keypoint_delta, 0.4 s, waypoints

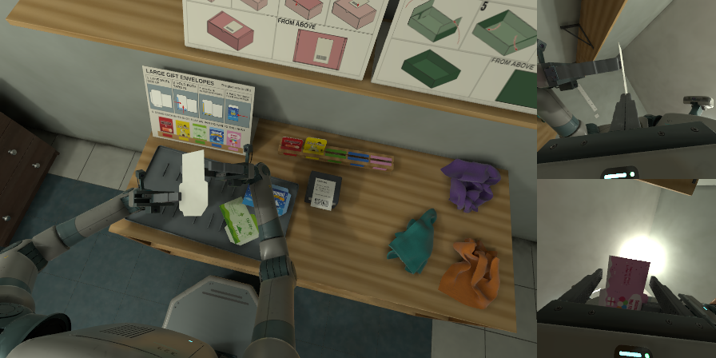R -188 765 323, -62 -75 -22, -78 60 16, 110. L -247 812 254, 78 -61 -14, -63 -74 -22, 0. Base. Camera 1131, 1 93 36, 100 -1 0

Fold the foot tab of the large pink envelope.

R582468479409552512506531508 L497501503503503499502503499 B500500500
